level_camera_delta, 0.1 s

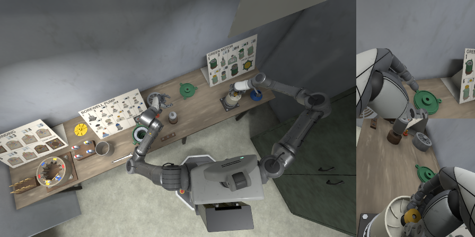R 401 1256 548, 1 100 0, -99 1 11, 18, tips 15 32 133, 26 66 135, 6 66 135, -11 47 60. L -67 1147 453, 73 64 24, 32 0 -95, 21, tips 14 -25 134, 17 -77 135, 7 -47 80, -11 -44 71. Base. Camera 1436, -1 96 28, 100 1 0

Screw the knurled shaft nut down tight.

R500500498501557501485t502533487i496482492m500484492r500499500 L500500500500500500499t500500500i500501500m500500500r500500500 B500500500
